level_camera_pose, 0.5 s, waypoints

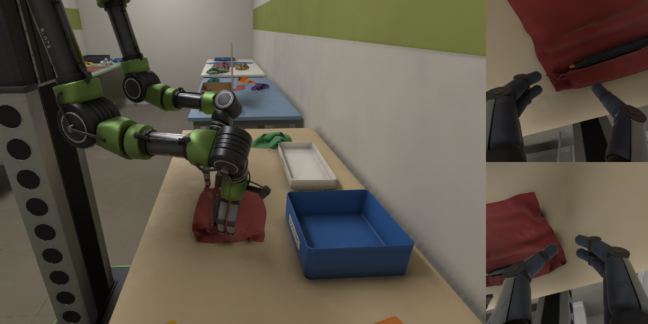R -32 449 631, -11 99 0, -23 -3 -97, 26, tips 0 -22 146, 12 21 147, -12 21 147. L -91 451 907, -6 100 2, -43 -1 -90, 77, tips 0 48 146, 12 -46 147, -12 -46 147. Base. Camera 524, 0 40 91, 100 0 0
R492612408489599500477497403026t500500500i500500500m500500500 L477613477494600502457499410077t500500500i500500500m500500500 B500500500

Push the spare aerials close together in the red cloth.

R499613408495600500490499401027 L475616462500600500412500452078
